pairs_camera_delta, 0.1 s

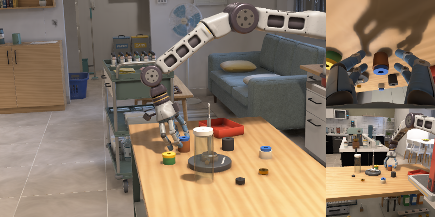R 55 118 1850, 39 92 8, 34 -23 91, 67, tips 18 -42 146, 18 42 147, -18 42 146, -18 -42 147. Camera 572, -3 -97 -23

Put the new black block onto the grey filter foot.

position x=-1 y=-24 z=-6 grip=+10 thumb thumb_x=+0 thumb_y=-5 thumb_z=+0 index index_x=+0 index_y=+5 index_z=+0 middle middle_x=+0 middle_y=+6 middle_z=+0 ring ring_x=+0 ring_y=-5 ring_z=+0
